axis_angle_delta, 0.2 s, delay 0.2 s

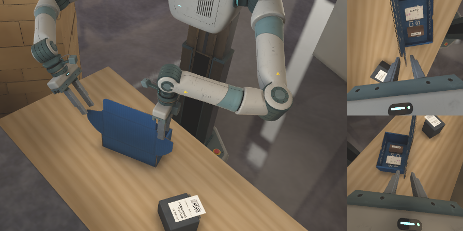R 613 -170 208, -9 57 -82, 99 14 -1, 36. L 570 141 233, -2 0 -100, -99 -14 2, 34. Base. Camera 1376 526 1262, -63 -28 -72, -50 86 10

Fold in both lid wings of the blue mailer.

right position: -0.4 2.9 -3.9; rotation: 0.36 0.93 0.04 0.1
left position: -0.1 0.1 -3.1; rotation: -0.41 -0.73 0.54 0.1
base: 0.0 0.0 0.0
